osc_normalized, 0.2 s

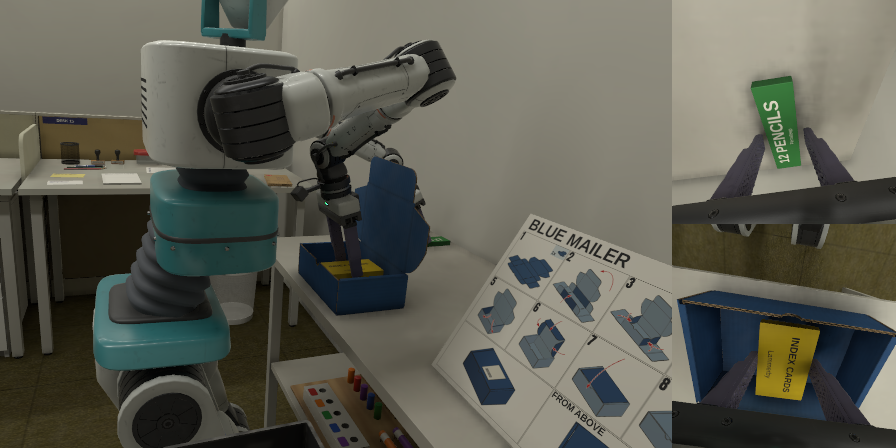R 359 100 60, 26 0 -96, -1 100 0, 76. L 716 370 27, 50 2 -87, -3 100 0, 59. Base. Camera -107 -871 447, 39 88 -27, 92 -38 8

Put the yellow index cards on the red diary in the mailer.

[0.004, 0.001, -0.131, 0.000, 0.000, 0.000, -0.11, -0.003, 0.000, -0.032, 0.001, 0.001, 0.007, 0.08, 0.000, 0.000, 0.000]
